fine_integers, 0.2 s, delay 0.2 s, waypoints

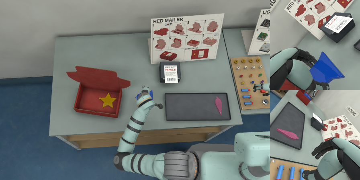R 470 -270 152, 4 8 -100, 42 90 9, 40, tips 13 13 104, 18 65 105, 3 66 105. L 430 353 131, 0 -1 -100, -100 -7 0, 49, tips 13 -8 104, 18 -70 105, 3 -69 105. Base. Camera -21 403 1395, 36 1 -93, 3 -100 1
46977,-26959,15210,6792,30454,1335,3996,1296,1324,10405,1754,6548,10507,348,6610,10479,42954,35269,13130,22915,-21404,96,4856,1286,-841,10420,1789,-6981,10507,307,-6932,10502,0,0,0

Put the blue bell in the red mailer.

46957,-26952,15217,6742,30487,1377,3971,1301,1385,10405,1751,6479,10503,351,6615,10475,38657,49379,13054,25037,-18974,50,3358,1362,-2271,10252,1769,-6088,10433,311,-6447,10429,5,-70,1
